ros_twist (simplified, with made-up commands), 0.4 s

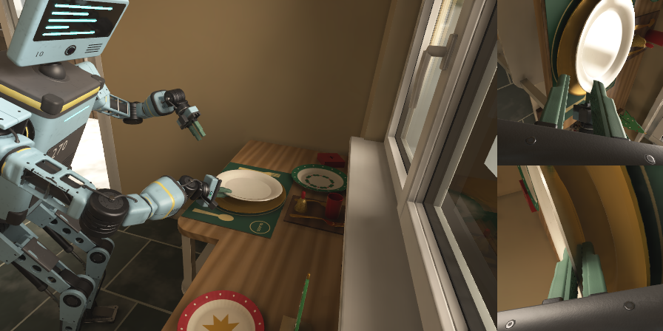R 656 46 46, 71 57 -41, -32 -26 -91, 7. L 530 292 187, 57 -42 -70, 57 -41 71, 24. Base. Camera 657 -971 670, 7 89 -44, 100 -5 5

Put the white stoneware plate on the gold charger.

right_twist: {linear: {x: 0.001, y: 0.001, z: -0.002}, angular: {x: -0.04, y: 0.05, z: 0.00}}
right_gripper: {position: 0.019}
left_twist: {linear: {x: 0.000, y: 0.000, z: 0.000}, angular: {x: 0.00, y: 0.00, z: 0.00}}
left_gripper: {position: 0.024}
cmd_vel: {linear: {x: 0.000, y: 0.000}, angular: {z: 0.000}}
